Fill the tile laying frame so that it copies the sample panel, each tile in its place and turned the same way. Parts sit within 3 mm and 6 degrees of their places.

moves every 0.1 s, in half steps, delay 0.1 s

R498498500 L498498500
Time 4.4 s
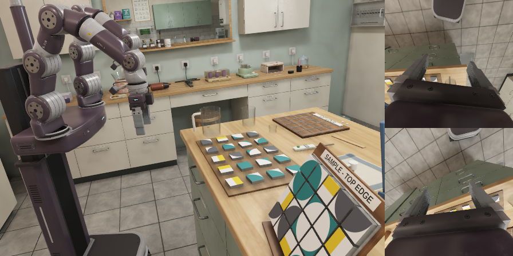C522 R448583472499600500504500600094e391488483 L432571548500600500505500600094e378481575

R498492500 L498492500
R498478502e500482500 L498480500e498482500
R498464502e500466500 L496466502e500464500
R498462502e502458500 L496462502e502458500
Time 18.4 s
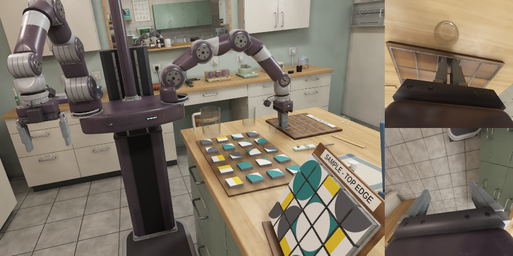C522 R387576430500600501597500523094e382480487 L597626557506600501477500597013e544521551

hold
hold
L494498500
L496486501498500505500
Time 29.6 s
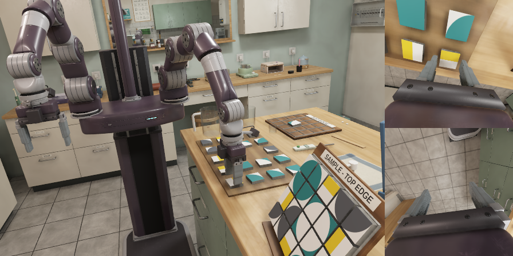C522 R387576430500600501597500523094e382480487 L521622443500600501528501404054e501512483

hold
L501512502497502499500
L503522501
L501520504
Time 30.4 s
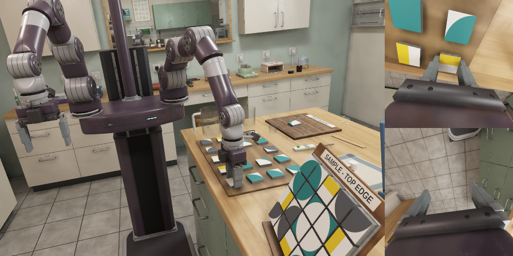C522 R387576430500600501597500523094e382480487 L522626443500600500527500404046e502514482

L499496503
L499486503
L501474504500498500504
L511468517500488500500
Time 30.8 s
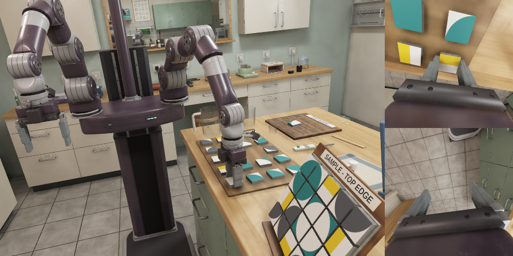C522 R387576430500600501597500523094e382480487 L522625443500600500527500404045e502514482

L525468536500474500500
L549474560500450500500
Re501502497 L573480583500430500500e546472542
L592488597500416500500
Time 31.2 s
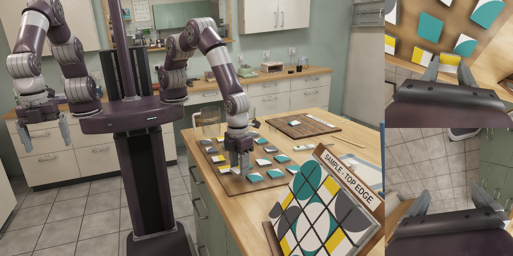C522 R387576430500600501597500523094e382480487 L527619450500600499545499411045e505508488

L601492600502410499500
L609496597503408501500
L612496596502408499500
L614498595502408499500
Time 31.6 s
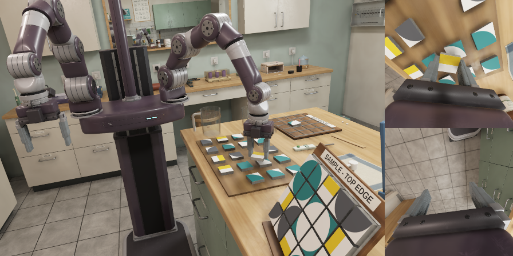C522 R387576430500600501597500523094e382480487 L551618472499600499593500462045e518505499

L614498595502408499500
L614498595502408499500
L611498598503408497500
L603498604503408497500
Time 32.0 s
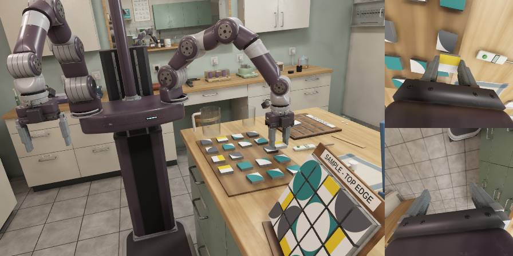C522 R387576430500600501597500523094e382480487 L575618492499600499596501528045e531509512

L594498609502408499500
L581498619502408499500
L567500628501408497500
L550500639501408497500
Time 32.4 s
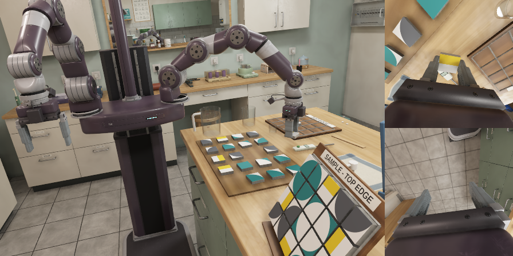C522 R387576430500600501597500523094e382480487 L593618515499600500559501581045e540516525

L533500646502410499500
L516504646502416499500
L504508638502426499500
L496510607502444499500
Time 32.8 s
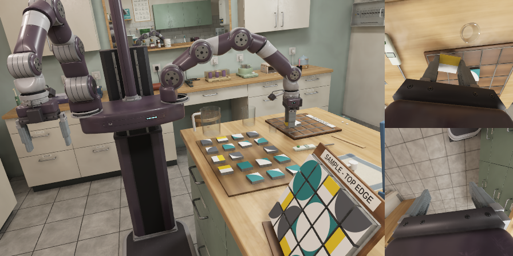C522 R387576430500600501597500523094e382480487 L600619544500600499500501600045e544519542

L496508572502462499500
L497504537502480499500
L499502513
hold
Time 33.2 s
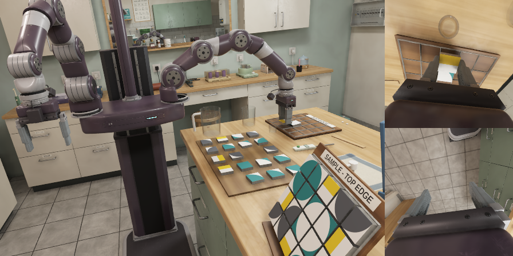C522 R387575430500600501597500523094e382480487 L599620557500600500477501597045e544521551

L498500501
hold
hold
hold
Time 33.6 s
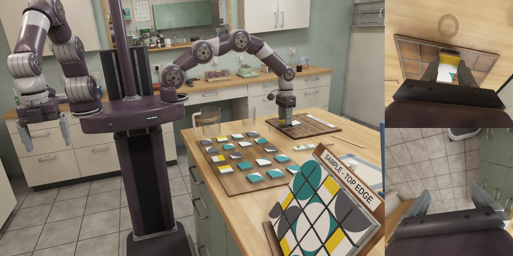C522 R387576430500600501597500523094e382480487 L600621558500600500476500597045e545522551

hold
L497498499
L495498498
hold
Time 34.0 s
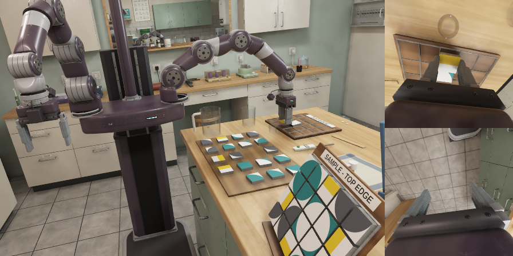C522 R387576430500600501597500523094e382480487 L599621558500600500476500597045e545522551

hold
L498496501
hold
L498500501
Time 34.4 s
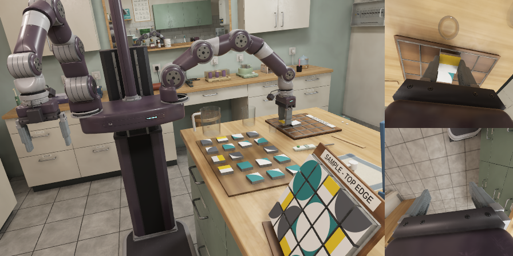C522 R387576430500600501597500523094e382480487 L599621557500600500476500597045e545521551

L498510501
L496522501
L496520501
L498510501500500500510
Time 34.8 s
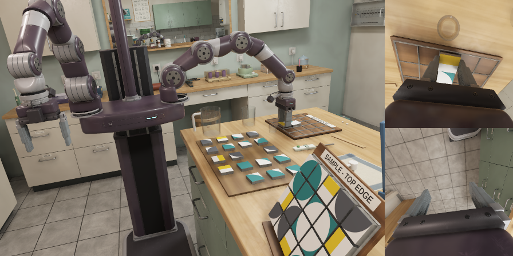C522 R387576430500600501597500523094e382480487 L599624557500600500476500597045e545523551

L498502501500500500509
hold
hold
L498496501
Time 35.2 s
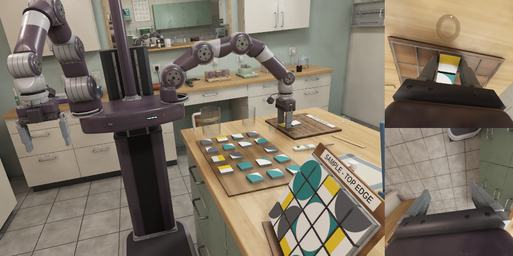C522 R387576430500600501597500523094e382480487 L599625557500600500476500597054e546524551

L499484498
L500472489
L501468452
L496472407
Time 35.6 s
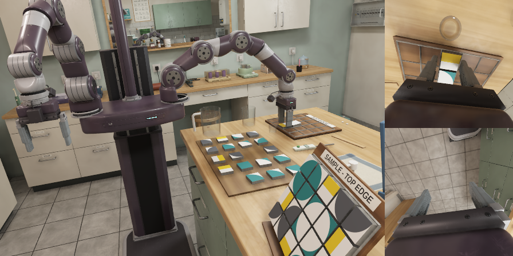C522 R387576430500600501597500523094e382480487 L599622556500600500476500597054e545522550

L475480359500502500500
L450486333500504500500
L420492338
L395494363498504501500
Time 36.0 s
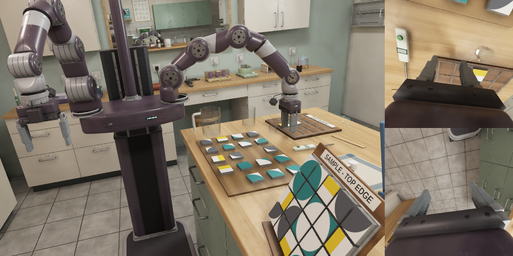C522 R387576430500600501597500523094e382480487 L595618530500600500478500597054e542516535

L375496399498504501500
L358496428498504501500
L341496457498504501500
L330498476499504503500
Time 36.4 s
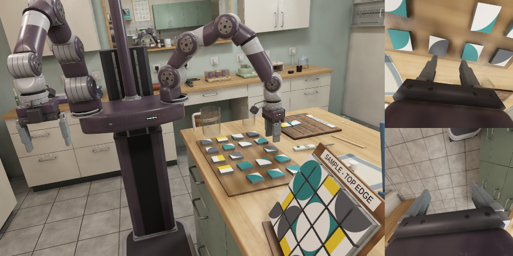C522 R387576430500600501597500523094e382480487 L567618506501600500480500598054e531506521

L320500495499504503500
Re500502500 L314504508499504503500e431460477
L324508517e437474475
L342512523e447490474
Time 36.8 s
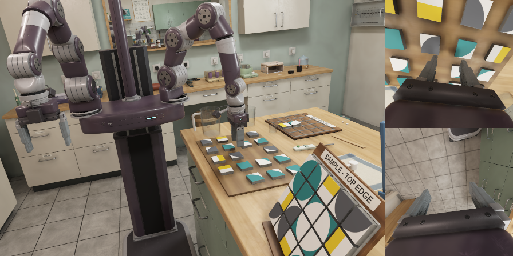C522 R387576430500600501597500523094e382480487 L530619504502600500483500599054e515495516

L381514520501502502500e465502471
L422512515e478508472
L460508507501502502500e486506486
L484504504e497504497
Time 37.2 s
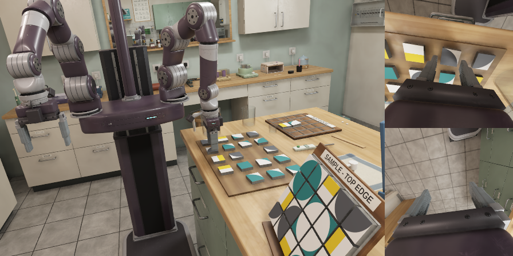C522 R387576430500600501597500523094e382480487 L508622507501600500484500599054e506495509

Le503502503
hold
hold
hold
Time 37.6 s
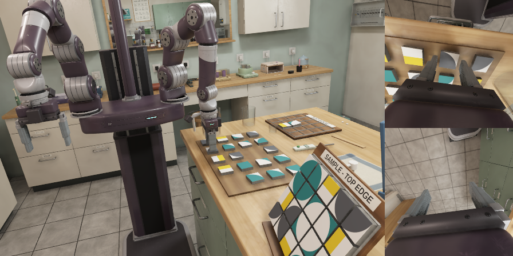C522 R387576430500600501597500523094e382480487 L507622508500600500484500599054e506496508

hold
hold
L499500503
hold
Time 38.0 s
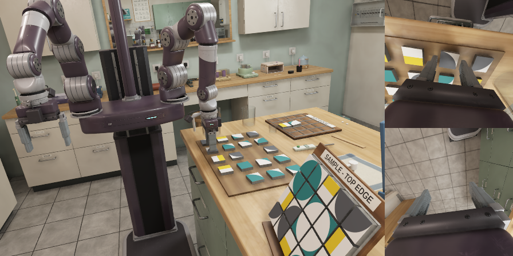C522 R387576430500600501597500523094e382480487 L507622508500600500484500599054e506496509

hold
hold
L499514503
L500526500
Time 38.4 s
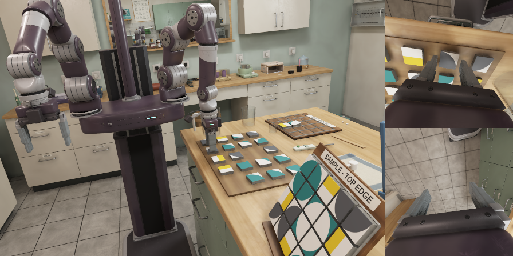C522 R387576430500600501597500523094e382480487 L507623508501600500484500599054e506496508

L500522500
L500510500500500500484
hold
hold
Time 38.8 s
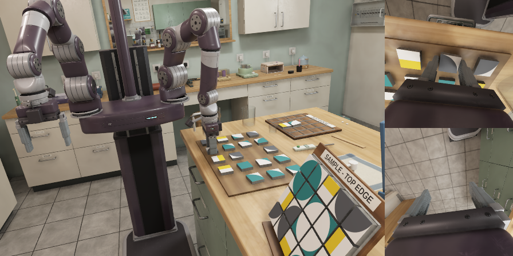C522 R387576430500600501597500523094e382480487 L507627507500600500484500599045e509500506

hold
L499496503
L499484503
L501472504498498501504
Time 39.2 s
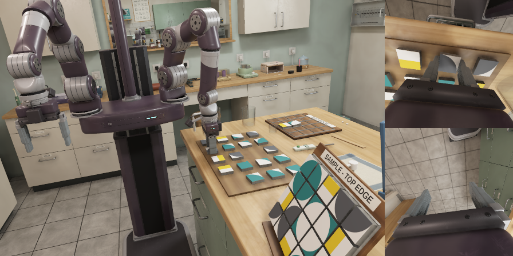C522 R387576430500600501597500523094e382480487 L507626507500600500484500599045e509500506

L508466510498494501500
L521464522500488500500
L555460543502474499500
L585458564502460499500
